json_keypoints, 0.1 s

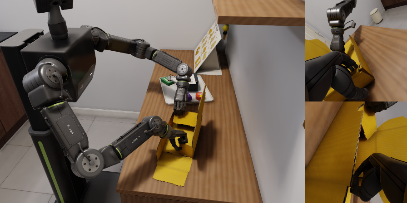R 544 -87 29, 45 -32 -84, 61 79 3, 0, tips 12 31 91, 16 42 92, 5 38 51, -8 36 47, -18 35 43. L 510 142 72, 0 -9 -100, 13 99 -9, 52, tips 13 -8 104, 18 -72 105, 3 -74 105, -10 -71 102, -23 -73 92. Base. Camera 526 -858 801, -12 82 -56, 99 13 -2
{"right": {"points": [490.5, -48.6, 129.6, 538.0, -94.5, 28.9, 550.3, -78.7, 29.5], "thumb": [12.5, 30.5, 90.8], "index": [16.1, 41.5, 91.9], "middle": [5.3, 38.3, 50.8], "ring": [-8.3, 35.7, 47.2], "little": [-18.2, 34.8, 42.5]}, "left": {"points": [509.2, 153.0, 191.4, 514.2, 177.6, 68.6, 504.9, 106.4, 75.1], "thumb": [12.6, -8.0, 104.4], "index": [17.6, -71.7, 104.8], "middle": [3.3, -73.5, 105.3], "ring": [-10.4, -71.4, 102.2], "little": [-23.2, -72.6, 91.9]}, "base": [0.0, 0.0, 0.000]}

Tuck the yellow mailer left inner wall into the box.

{"right": {"points": [490.3, -48.4, 121.0, 536.9, -94.9, 20.1, 549.2, -79.2, 20.5], "thumb": [19.4, 53.8, 74.4], "index": [22.2, 20.9, 71.1], "middle": [5.3, 37.8, 52.5], "ring": [-8.5, 35.1, 47.1], "little": [-17.9, 34.8, 42.4]}, "left": {"points": [511.9, 158.6, 188.4, 514.8, 175.8, 66.3, 507.8, 119.4, 71.5], "thumb": [12.7, -8.7, 104.3], "index": [17.6, -68.7, 104.8], "middle": [3.3, -59.5, 103.3], "ring": [-10.3, -71.5, 102.0], "little": [-23.1, -72.3, 91.9]}, "base": [0.0, 0.2, 0.000]}
